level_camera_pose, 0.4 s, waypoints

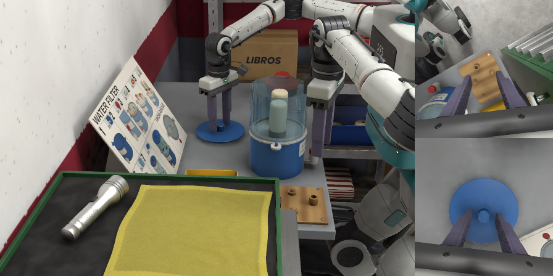R 20 723 1431, 0 100 0, -68 0 -73, 50. L 239 562 998, 0 100 0, -45 0 -89, 53. Base. Camera 1535, -1 47 88, 100 3 0
R505681608500600500432500427050 L560640499500600500455500411053 B500500500

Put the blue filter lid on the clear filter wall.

R505683608500600500432500427050
